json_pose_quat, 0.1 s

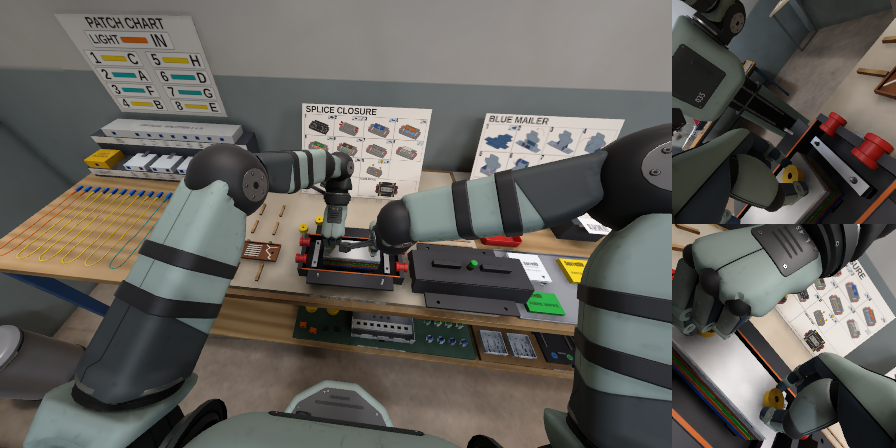R 480 -54 99, 0 0 -100, 100 -1 0, 13, tips 14 22 104, 13 58 106, 5 38 52, -9 36 47. L 480 59 98, 1 -1 -100, 100 -1 1, 12, tips 14 -23 105, 13 -57 105, 5 -38 53, -9 -36 47. Base. Head 6 49. Camera 133 9 583, 65 7 -75, 10 -99 0
{"right": {"position": [0.480, -0.054, 0.099], "rotation": [0.001, -0.710, -0.704, 0.002], "gripper": 0.013, "thumb": [0.014, 0.022, 0.104], "index": [0.013, 0.058, 0.106], "middle": [0.005, 0.038, 0.052], "ring": [-0.009, 0.036, 0.047]}, "left": {"position": [0.480, 0.059, 0.098], "rotation": [0.004, 0.709, 0.705, 0.000], "gripper": 0.012, "thumb": [0.014, -0.023, 0.105], "index": [0.013, -0.057, 0.105], "middle": [0.005, -0.038, 0.053], "ring": [-0.009, -0.036, 0.047]}, "base": [0.000, 0.000, 0.000], "head": [0.103, 0.851]}

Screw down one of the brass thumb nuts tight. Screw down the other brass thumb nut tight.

{"right": {"position": [0.480, -0.055, 0.099], "rotation": [0.001, -0.707, -0.707, 0.002], "gripper": 0.015, "thumb": [0.014, 0.020, 0.104], "index": [0.013, 0.059, 0.106], "middle": [0.005, 0.037, 0.053], "ring": [-0.009, 0.035, 0.047]}, "left": {"rotation": [0.004, 0.708, 0.706, 0.000], "thumb": [0.013, -0.023, 0.105], "index": [0.013, -0.059, 0.105]}, "base": [0.000, 0.000, 0.001]}
